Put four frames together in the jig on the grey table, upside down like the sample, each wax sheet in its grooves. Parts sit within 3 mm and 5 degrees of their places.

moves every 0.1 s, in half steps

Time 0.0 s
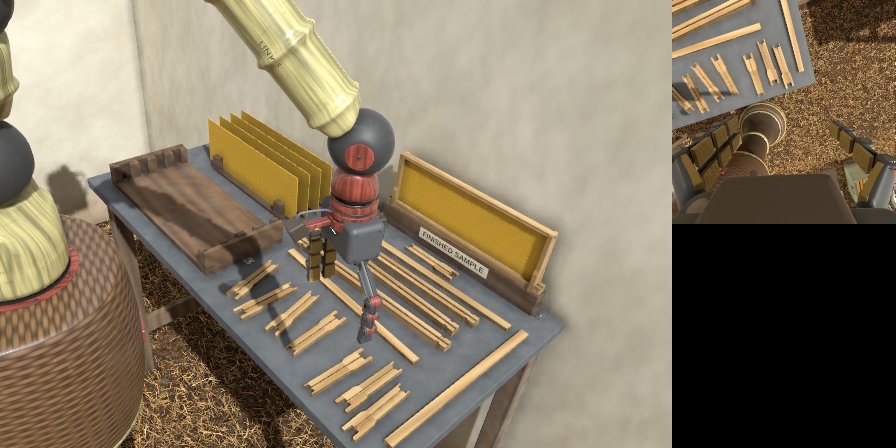C535 R510645404499600500545501411132e433504411

R496496501
B502503505
B507511517
B513522534
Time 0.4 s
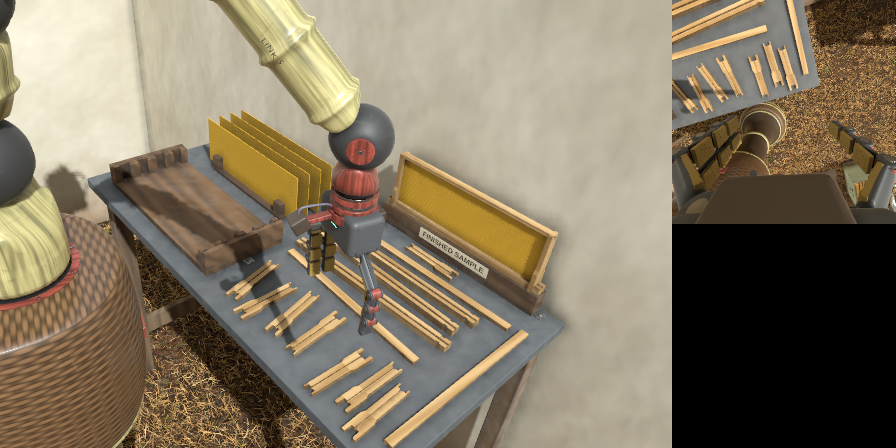C535 R510645411499600501548501412132e433504415

B519532549
B523539560
B525543566
B525544568
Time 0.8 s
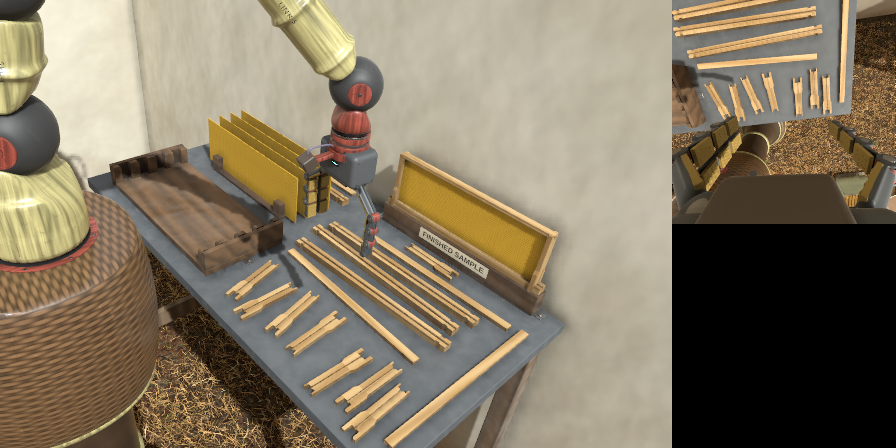C535 R509645458499600500563500422132e432504443

R496496490 B524542565
B521537556
B517528543
B511518528
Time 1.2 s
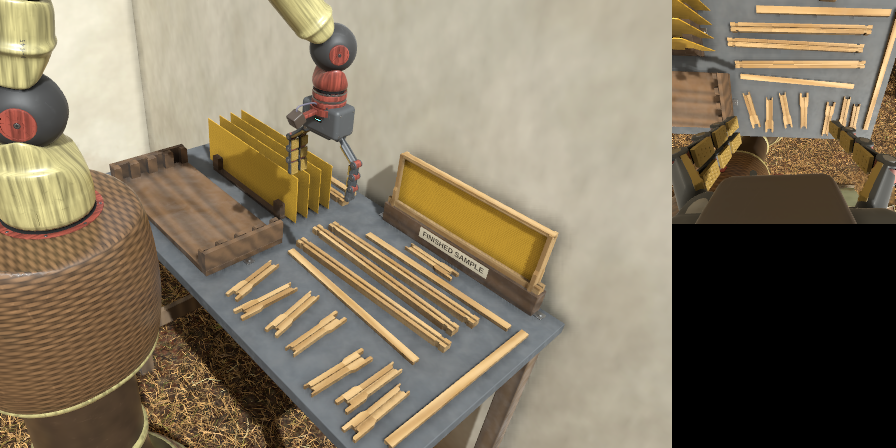C535 R500645493499600499574500433132e427504469

hold
hold
hold
hold
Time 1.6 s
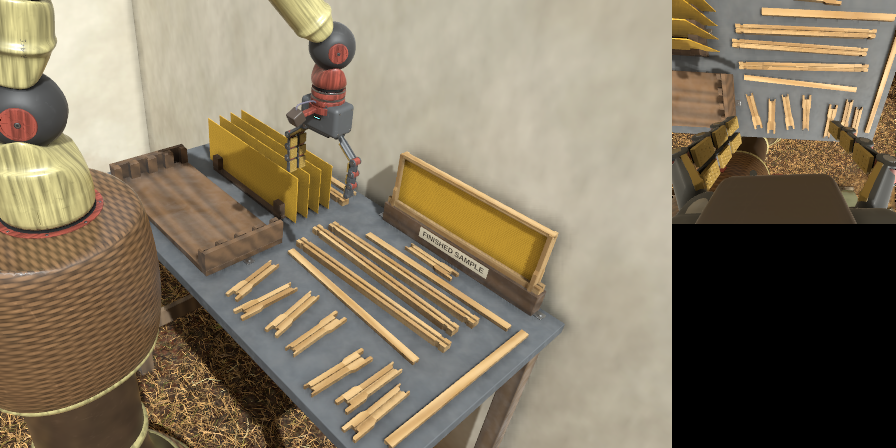C535 R500645493499600500575501433132e426504472

hold
hold
hold
hold
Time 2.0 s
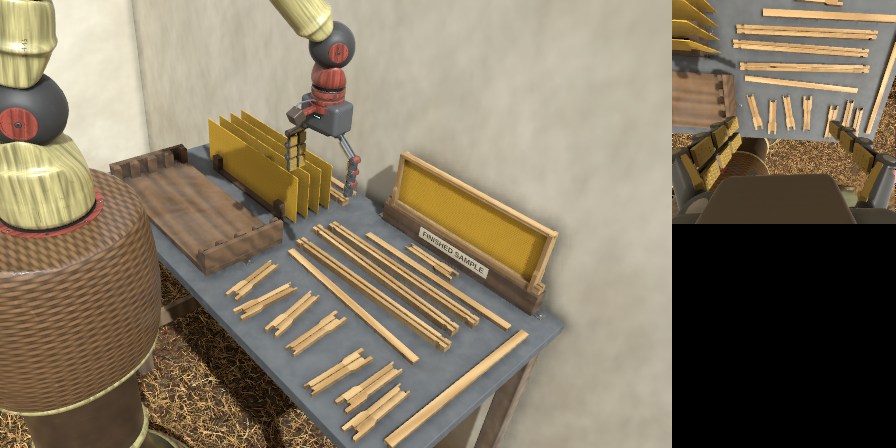C535 R500645495499600500575500434132e426504472

hold
R497498497
R497506500e507512504
R497518503e506524503
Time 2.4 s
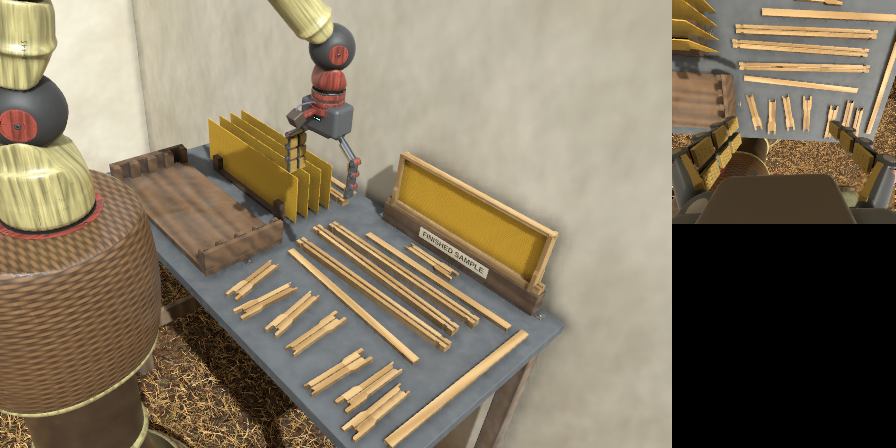C535 R500646495499600500575501433132e427504472

R496530501e504538504
R497540500e506544503
R496550499e510548504
R496546499e510546504
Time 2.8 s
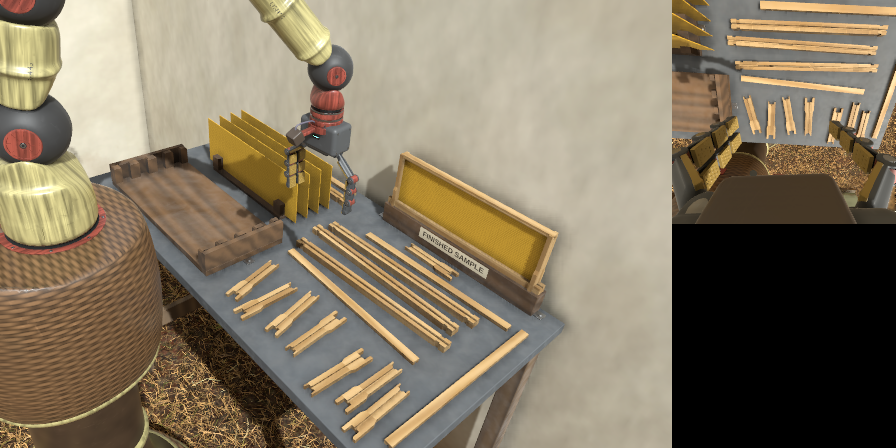C535 R500657495499600500575501433132e427513473

R496538499e506544503
R497534500e503544503
R497538500e504546504
R497538500e506544503
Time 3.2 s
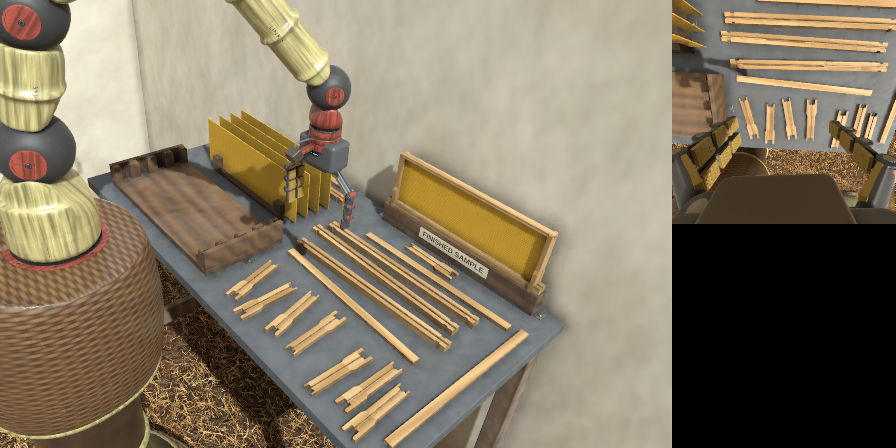C535 R500665495499600500575501433132e427522473

R497536500e506542503
R497534500e504542504
R496536499e504544504
R496536499e503544503
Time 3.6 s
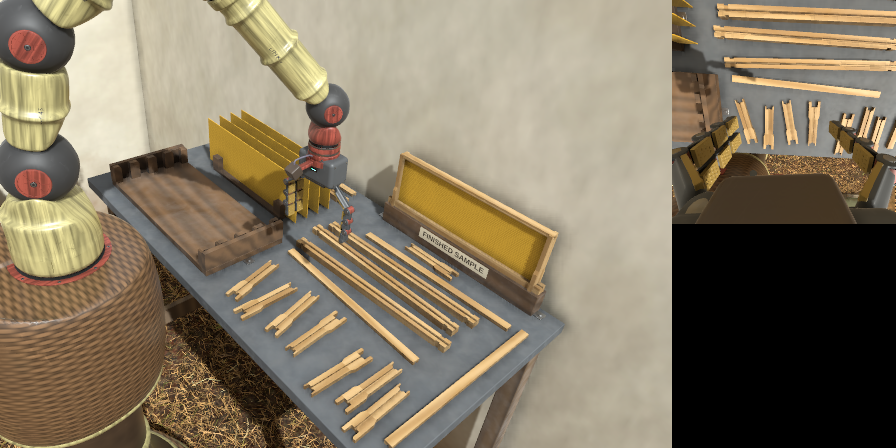C535 R500674495499600500575501433132e427531473

R497538500e506544503
R497534500e504542504
R497526500e499538501
R497512500e499526501
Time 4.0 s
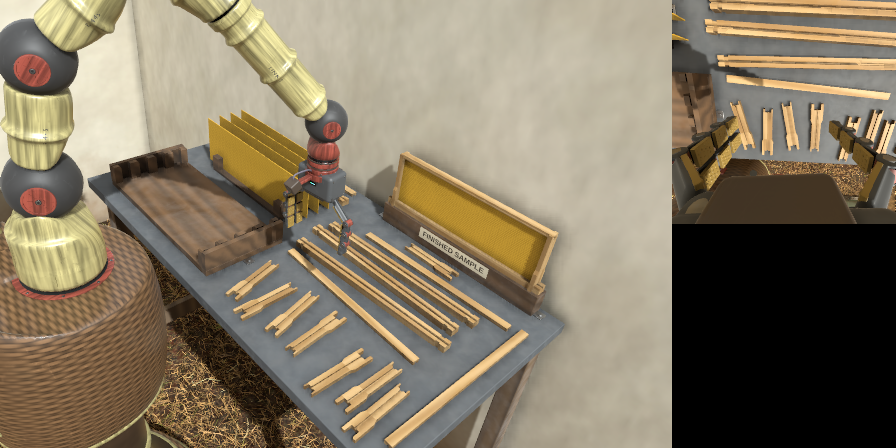C535 R500681495499600500575501433132e427539473

hold
hold
hold
hold
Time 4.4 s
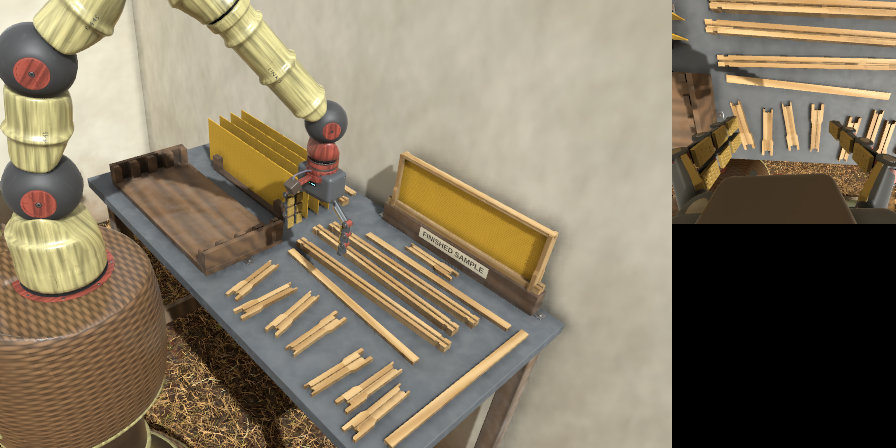C535 R500681495499600500575501433132e426540472

R500498500500498500460
R516498502500488500460
R537498503500476500460
R559500506500462500500
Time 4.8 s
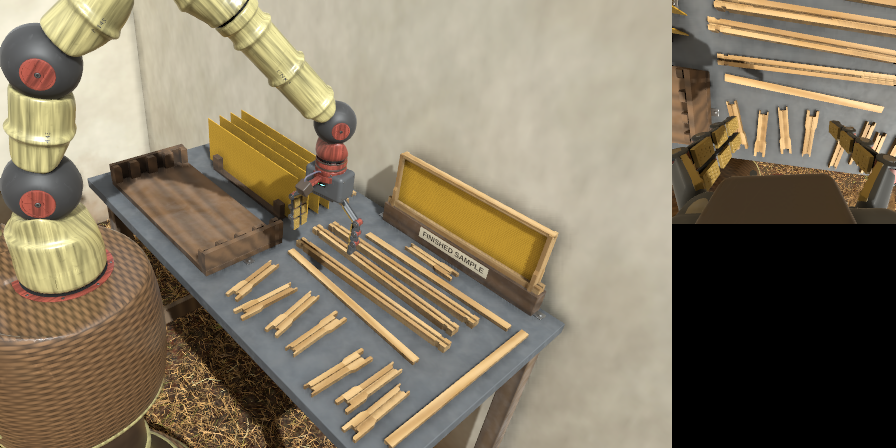C535 R506681495498600500583501444131e430542473

R578500508499452499500
R589500511500444497460
R593500513501442499460
R595498511501440499460
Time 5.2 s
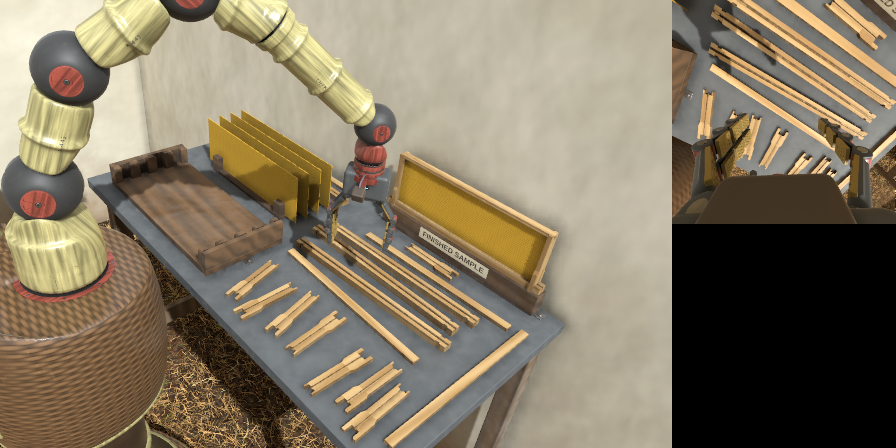C535 R526682498498600500598502483102e442549475

R595498508500440497460
R596498510500440497460
R595500511500438497460
R595500511500438497461
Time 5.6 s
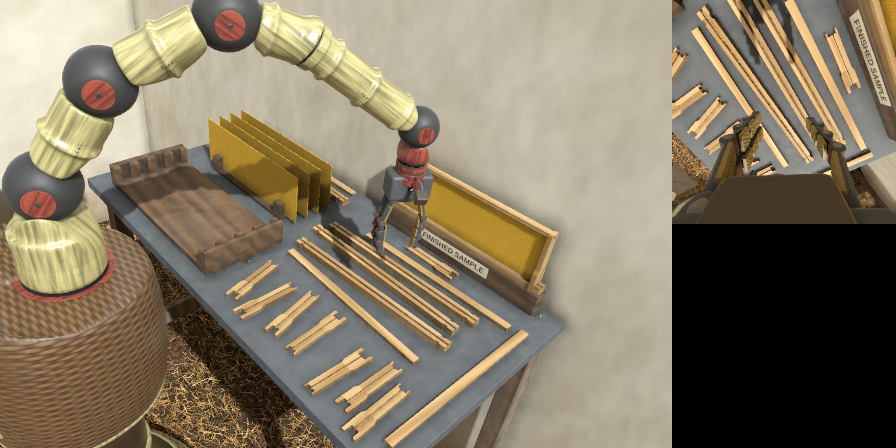C535 R547683500498600499596502529067e457561478

R593498513500440497500
R586498511500446497500
R575500508500452497500
R555498505501462499500
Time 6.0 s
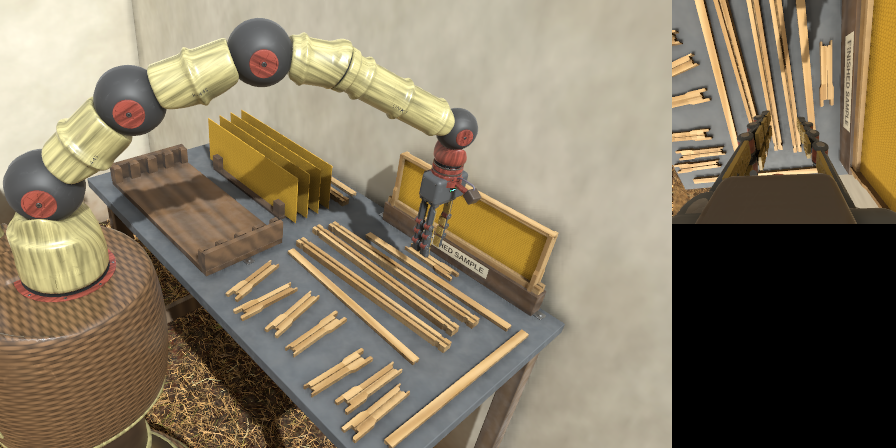C535 R566684502498600499578502563041e469575480

R535496505501474499500
R516494502501488496500
R501496501
hold
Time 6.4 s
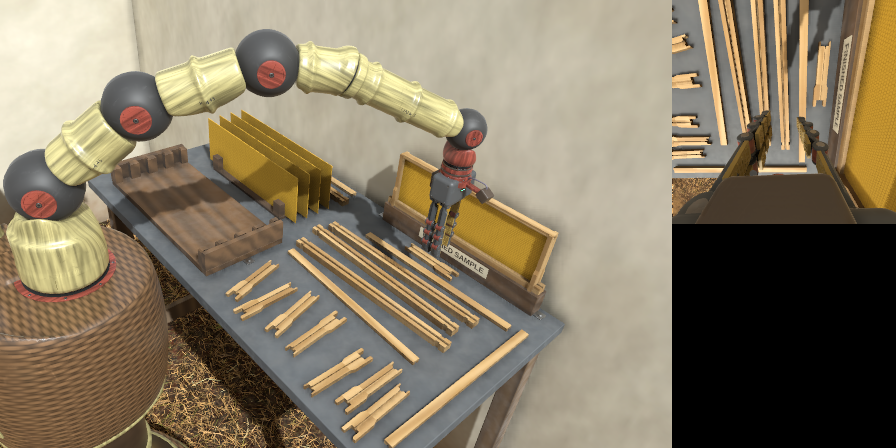C535 R570683503499600500572501569041e472579480

hold
R499498499500500500500
hold
hold
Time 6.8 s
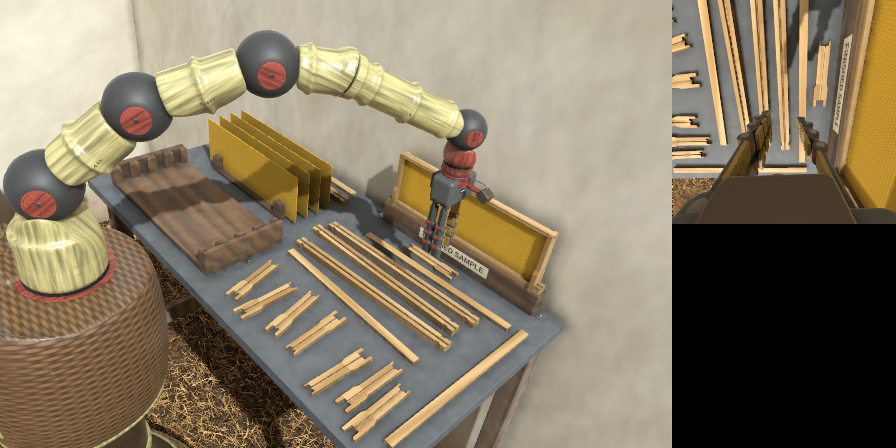C535 R570684503499600500572501569041e472579480

hold
hold
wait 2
R483512514
R466532531
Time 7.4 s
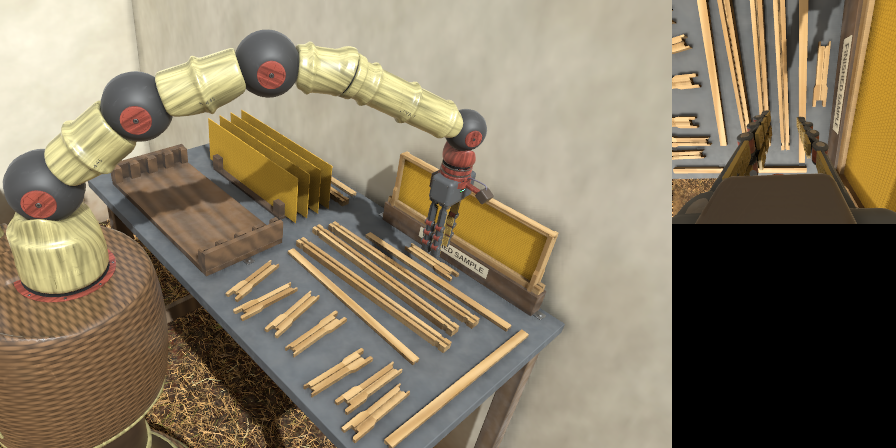C535 R569685504499600500572500569041e472579480

R448554550
R440564561
R437576561
R446578553
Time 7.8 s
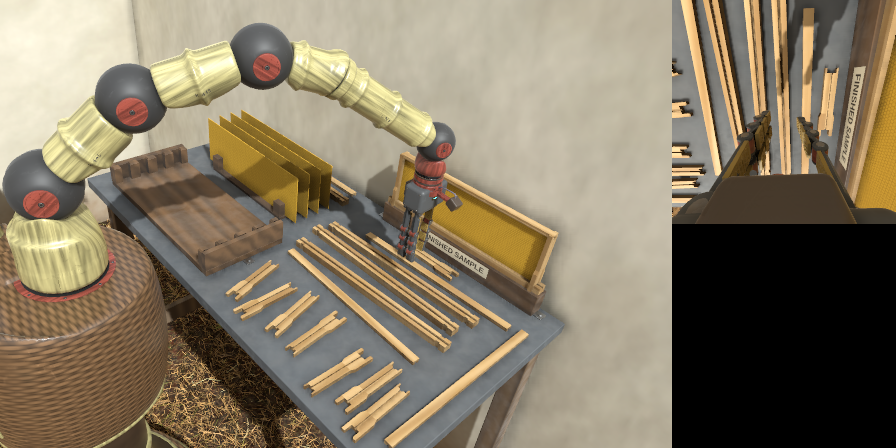C535 R557699516500600499572501569041e468579487

R461576535
R479568515
R491550506
R496534501
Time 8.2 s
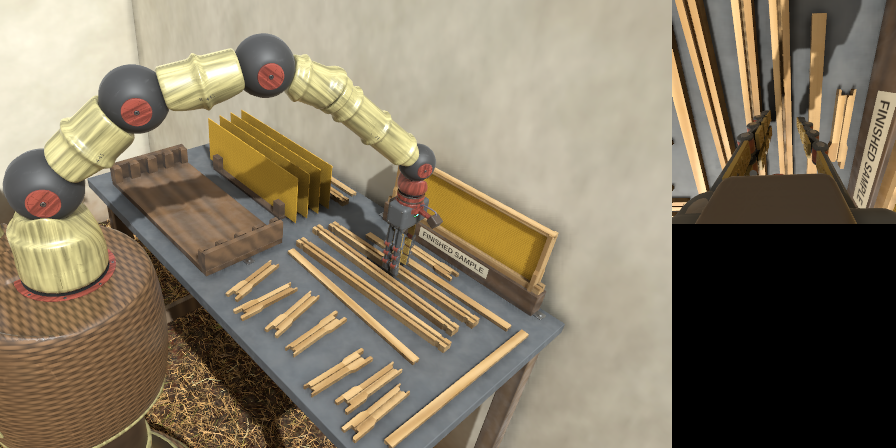C535 R552714520499600499572501569041e470585491

R497516500
hold
hold
R497496500
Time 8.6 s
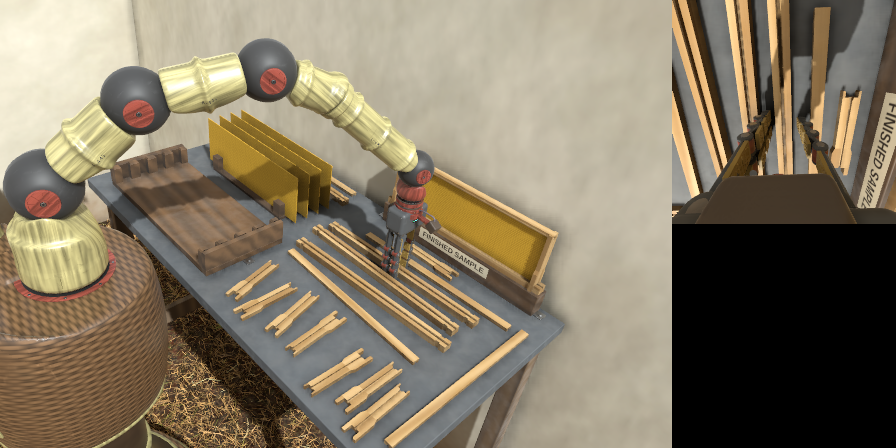C535 R552717521499600500572501569041e470586491

hold
hold
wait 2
R496494499
R494492500
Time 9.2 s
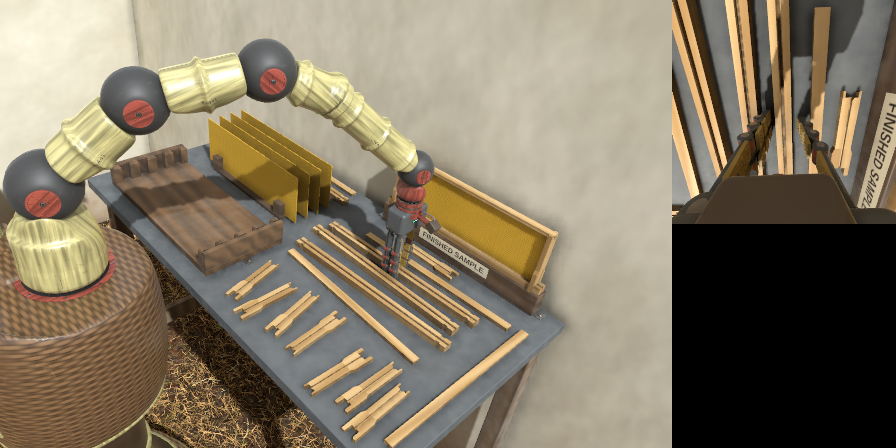C535 R552717521499600500572501569041e470586491

R494492500
hold
hold
R499496499500500500471
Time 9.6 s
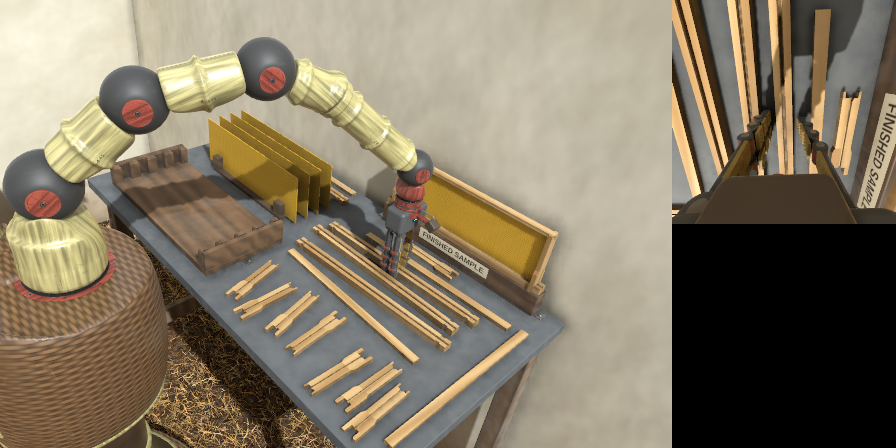C535 R552717521499600500572501569041e470586491

hold
hold
hold
hold
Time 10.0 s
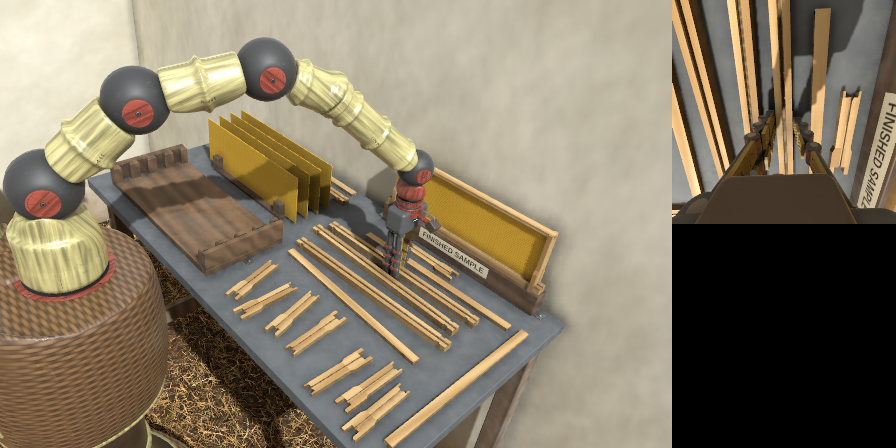C535 R552717520499600500572501569025e470586491

hold
hold
hold
hold
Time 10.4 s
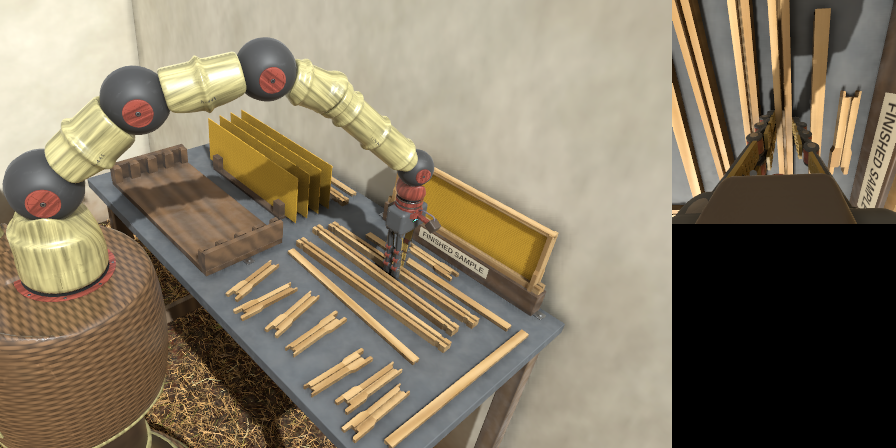C535 R552717520499600500572501569024e470586491

hold
R497470500
R494438500
R491402503
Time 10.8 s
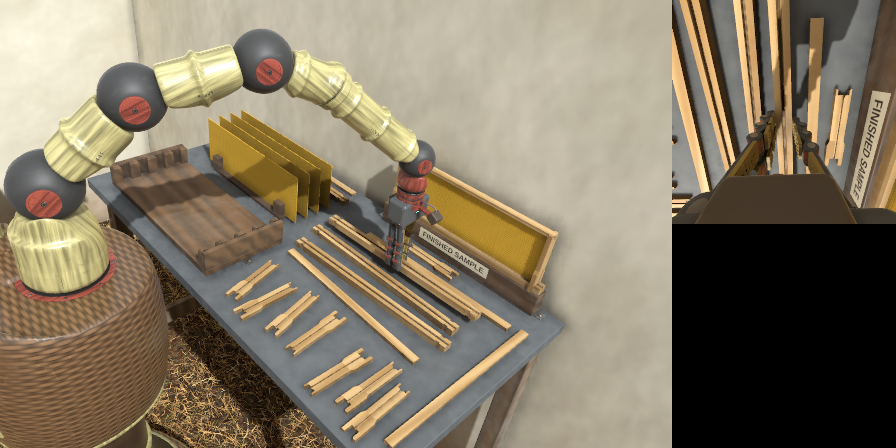C535 R552709521500600500572500569024e468582491

R483384505
R473374512
R457376519
R437388530
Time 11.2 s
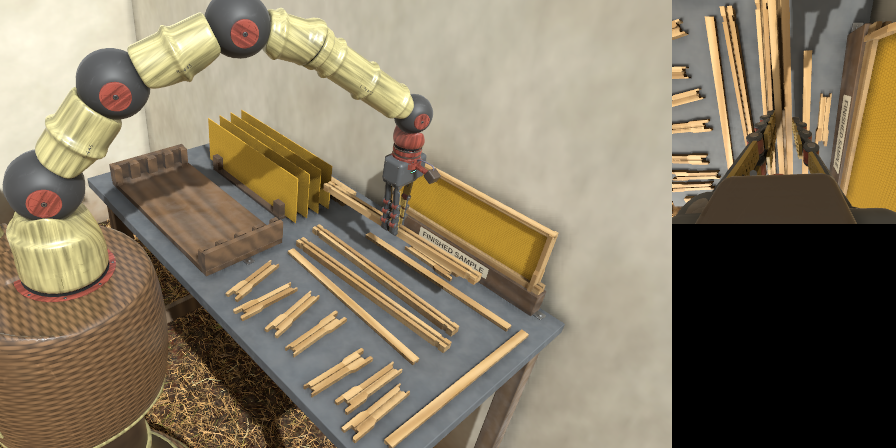C535 R545683524500600500572500569024e459567489

R420402541
R403424550
R390446556500502503500
R383470561
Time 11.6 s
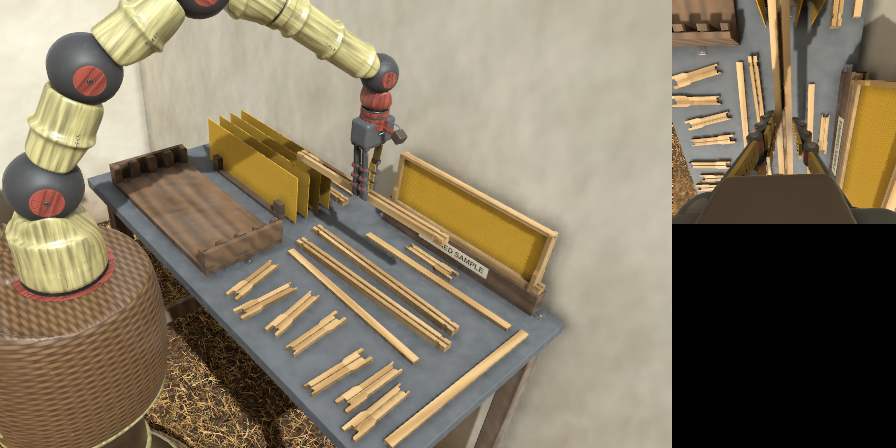C535 R524669535500600500573500569024e442552491

R380486561
R380500561
R380512561
R380520561
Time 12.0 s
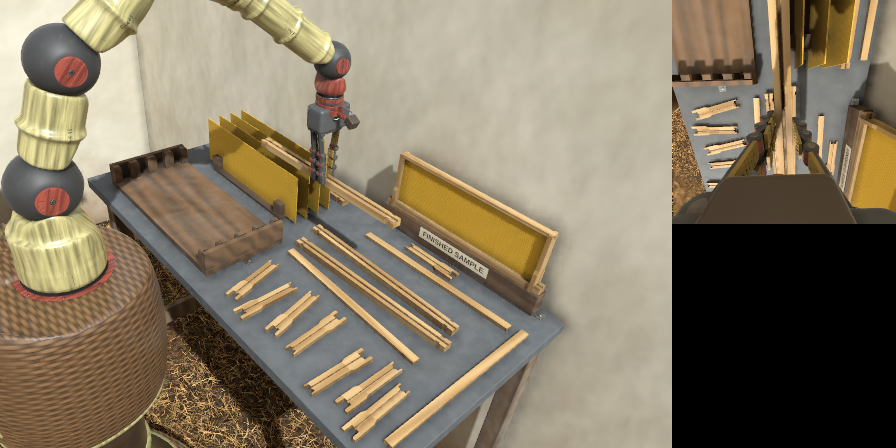C535 R499670548500600499573500568024e428545494

R380524561
R383524561
R383524561501502501500
R383526558
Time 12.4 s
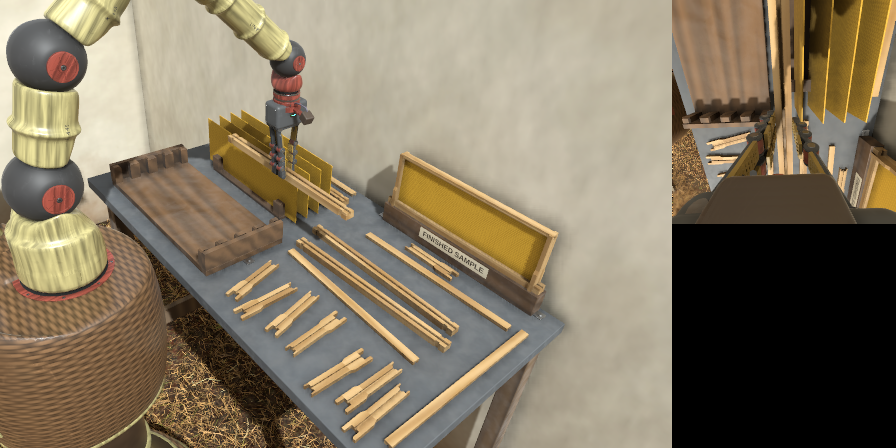C535 R475675561500600499574500568024e418543499

R383526558
R383526558
R385524559
R385526559
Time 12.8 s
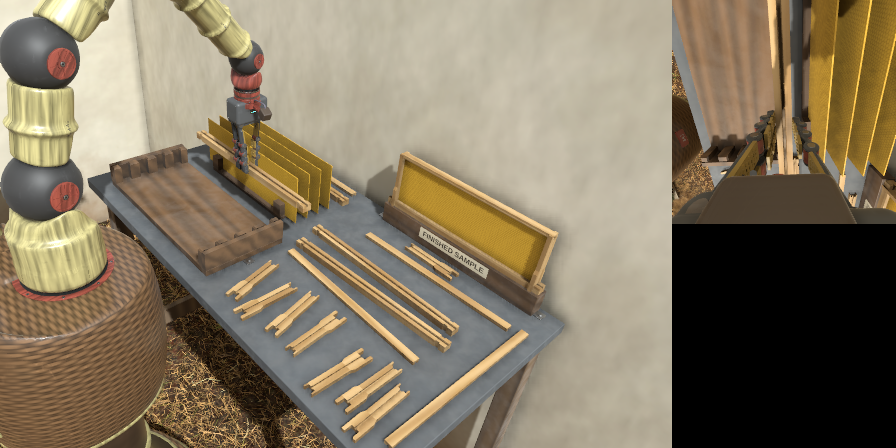C535 R450681574501600499574500568024e408543505

R386532555
R397542549
R417550541501502501500
R452552525
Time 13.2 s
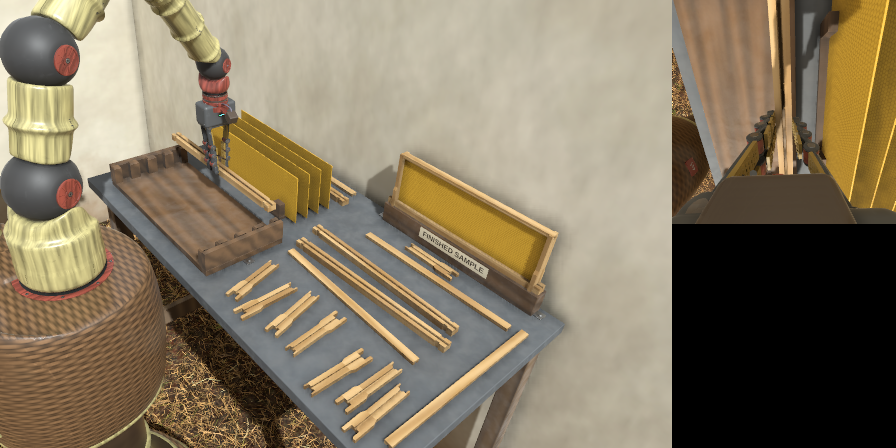C535 R430691585501600499574500567024e402547514

R482546507
R499526499
R501508496
hold
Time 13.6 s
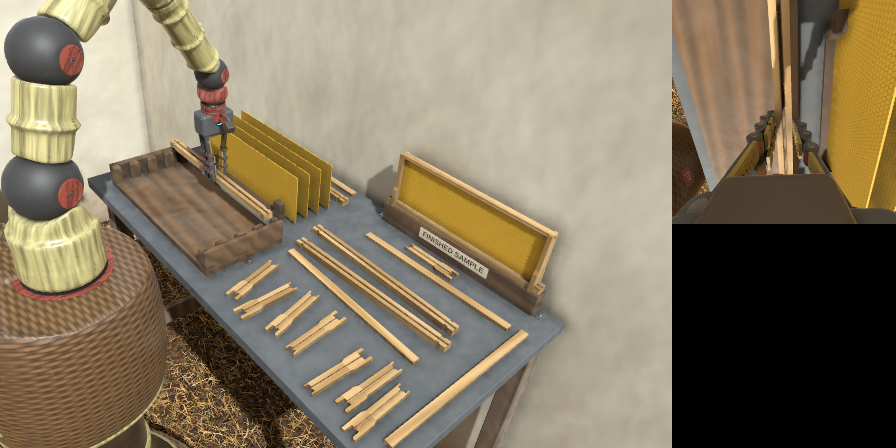C535 R429697585500600499574500567024e402550517

hold
hold
hold
R503496497
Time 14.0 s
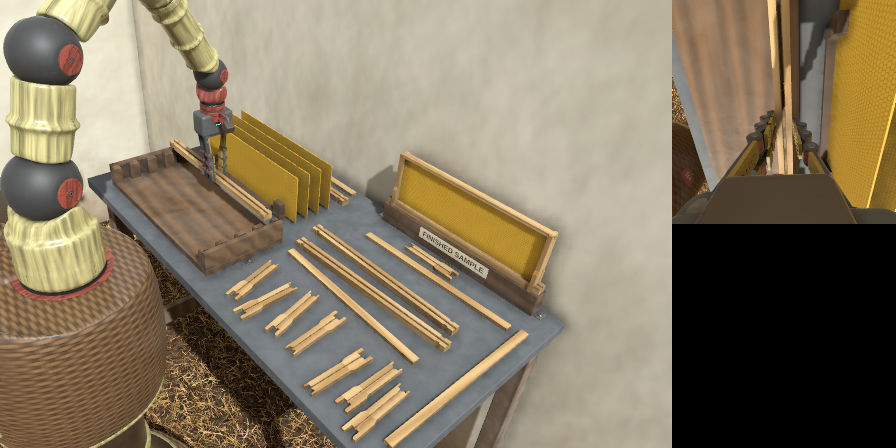C535 R429697585500600499574500567024e402550518

R504496496
hold
hold
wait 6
R500506494
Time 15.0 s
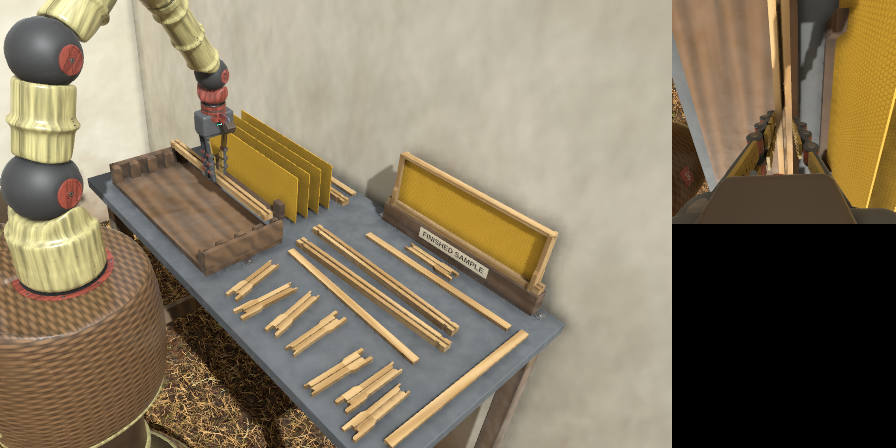C535 R429697585500600499574500567024e402550517

R500516494
R500520494
R500520497
R500528497
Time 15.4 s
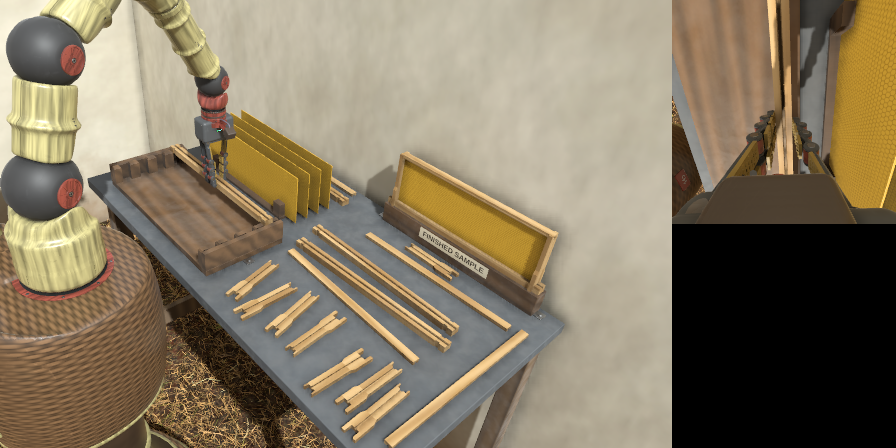C535 R429701585500600499574501567024e403553520

R500536497
R501538499
R500534497
R500524497
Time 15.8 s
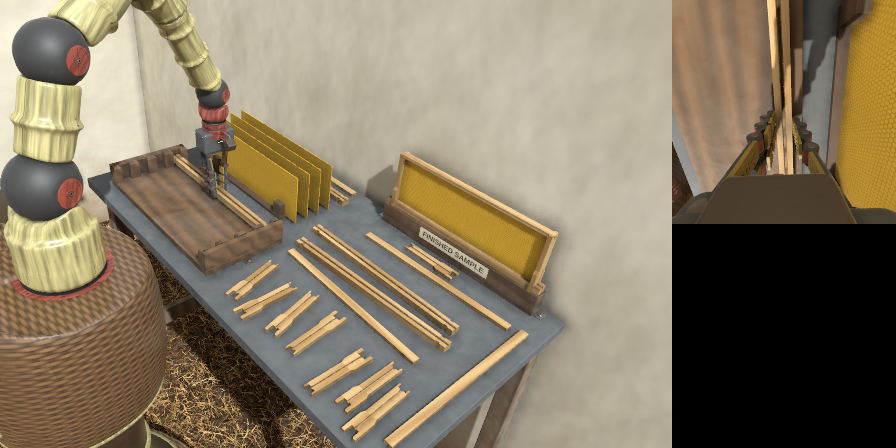C535 R429710585500600499574501567024e405557524

R500514497
hold
hold
R500496497
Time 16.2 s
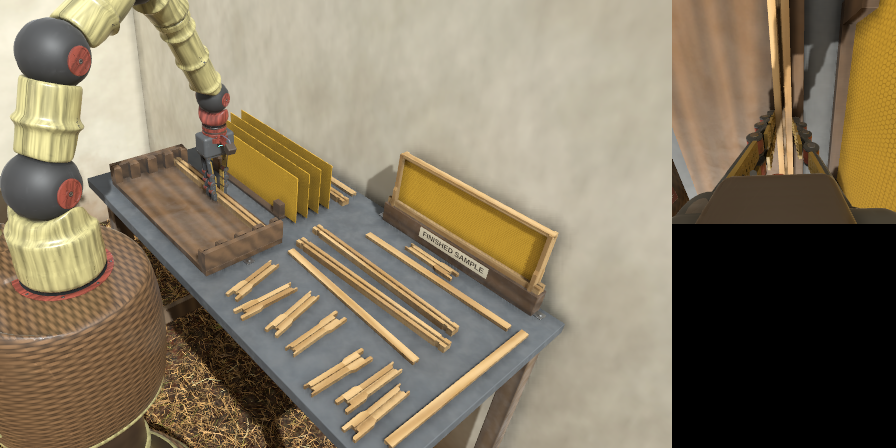C535 R429712585500600499574500567024e405559525

hold
hold
hold
R500496497500500500514
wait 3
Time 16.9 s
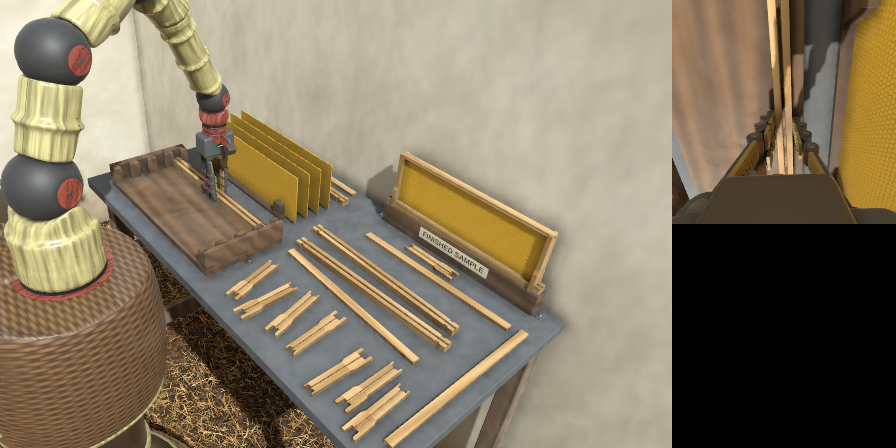C535 R429712585500600499574501567025e405559525

hold
hold
hold
hold
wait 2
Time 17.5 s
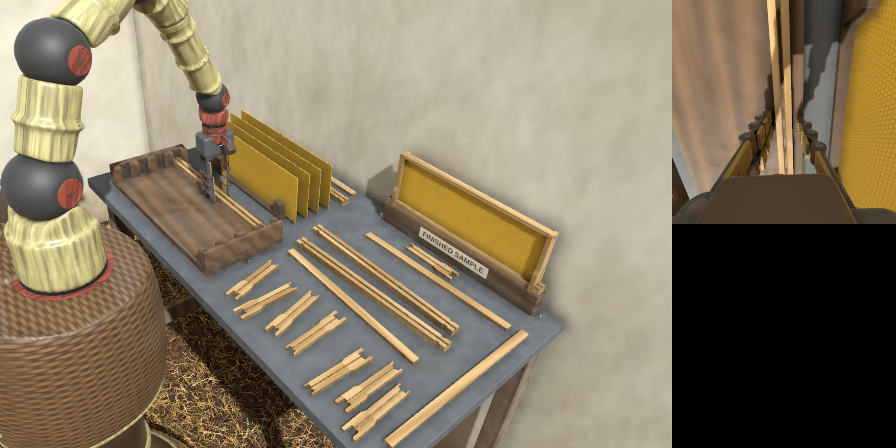C535 R429712585500600499574501567038e405559525

R500474497
R500446497
R504414499
R507396499
